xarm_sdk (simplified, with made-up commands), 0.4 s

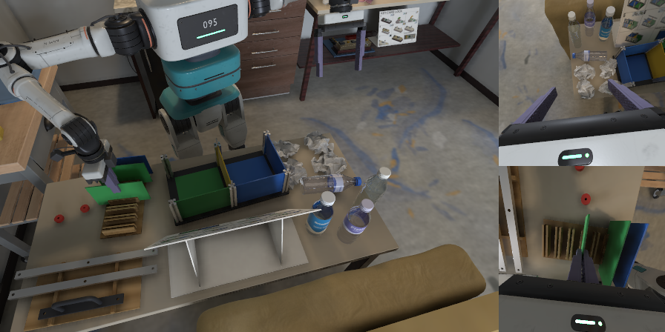R 282 -462 857, 0 0 -100, -91 42 0, 3. L 429 311 1109, 42 -12 -90, -29 -96 0, 128. Base. Camera 939 -373 1616, -52 34 -79, 54 84 1
right.set_servo_cartesian([281.9, -461.8, 857.3, 179.7, -0.1, -114.6])
right.set_gripper_position(21)
left.set_servo_cartesian([429.1, 310.8, 1109.2, -179.8, -25.8, -17.1])
left.set_gripper_position(850)
base.move(0.0, 0.0, 0.0)

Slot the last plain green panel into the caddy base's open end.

right.set_servo_cartesian([281.8, -461.8, 871.8, 179.8, -0.1, -114.7])
right.set_gripper_position(0)
left.set_servo_cartesian([429.1, 310.8, 1109.1, -179.8, -25.8, -17.1])
base.move(0.1, -0.1, 0.0)
